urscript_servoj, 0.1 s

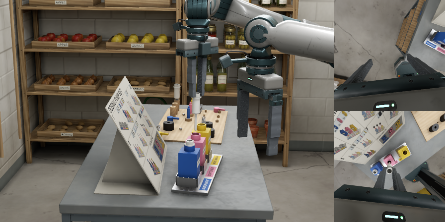R joints 112 26 -99 88 -70 92 -44, 640 -118 270, 0 0 -100, -97 -25 0, 22. L joints 107 42 -95 82 -79 98 -139, 674 312 254, 0 0 -100, 0 -100 0, 128. Torso joints 710. Base. Camera 1323 1401 679, -35 -90 -27, -93 36 0
servoj([1.9594, 0.4482, -1.7333, 1.5316, -1.2268, 1.5973, -0.7613]) # right
rq_move(211) # right
servoj([1.8646, 0.7356, -1.6508, 1.4384, -1.3714, 1.7143, -2.4326]) # left
rq_move(0) # left
set_torso([0.710])
set_base([0.000, 0.000, 0.0000])

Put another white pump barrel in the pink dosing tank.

servoj([1.9559, 0.4496, -1.7348, 1.5360, -1.2295, 1.5936, -0.7589]) # right
rq_move(255) # right
set_base([0.000, 0.000, 0.0005])
